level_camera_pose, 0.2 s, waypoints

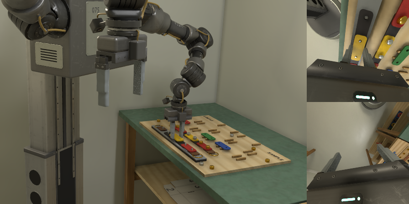R -56 203 786, 0 100 0, 52 0 85, 110. L 126 581 1590, 0 100 0, 91 0 41, 31. Base. Camera 627, 1 27 96, 100 -5 0
R486551447500600500552500585110 L532645647500600500591500541031 B500500500

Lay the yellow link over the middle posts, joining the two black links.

L532647647500600500591500541021
